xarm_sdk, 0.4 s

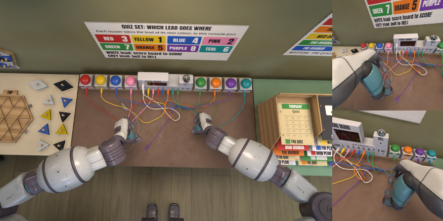R 724 -163 111, -12 35 -93, 93 -28 -23, 11, tips 24 36 133, 26 80 136, 9 55 93. L 665 143 256, -5 -36 -93, -86 -45 22, 10, tips 24 -36 133, 26 -80 135, 9 -55 93. Base. Camera 558 -4 1236, 22 0 -98, 2 -100 1
right.set_servo_cartesian([723.8, -163.4, 111.4, -166.2, -17.0, 69.1])
right.set_gripper_position(77)
right.move_thumb(23.9, 36.2, 133.1)
right.move_index(25.8, 80.2, 135.6)
right.move_middle(8.9, 54.6, 92.9)
left.set_servo_cartesian([664.7, 143.5, 256.1, 166.6, -16.7, -58.5])
left.set_gripper_position(74)
left.move_thumb(24.3, -36.4, 133.0)
left.move_index(26.0, -79.8, 135.2)
left.move_middle(8.8, -54.6, 92.6)
base.move(0.0, 0.0, 0.0)

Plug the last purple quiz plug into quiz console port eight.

right.set_servo_cartesian([699.0, -108.8, 104.4, -169.1, -19.2, 87.3])
right.set_gripper_position(76)
right.move_thumb(23.6, 35.7, 133.1)
right.move_index(26.1, 80.9, 135.7)
right.move_middle(8.9, 54.3, 92.4)
left.set_servo_cartesian([665.1, 143.4, 256.3, 166.7, -16.7, -58.5])
left.set_gripper_position(78)
left.move_thumb(24.0, -35.6, 133.0)
left.move_index(25.5, -80.0, 135.7)
left.move_middle(8.8, -54.6, 92.7)
base.move(-0.1, 0.0, 0.0)
